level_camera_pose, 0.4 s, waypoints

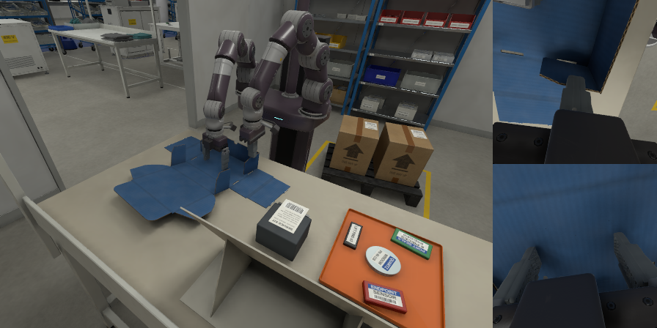R -103 570 852, 0 100 -1, -78 0 63, 94. L 45 503 815, 6 100 7, 62 -9 78, 0. Base. Camera 592, 2 56 83, 100 -4 0
R474643463500600499422500563094 L511626454506600507562491578000 B500500500

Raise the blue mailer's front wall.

R458644476497600496422500562094 L510628452505600506562492578000
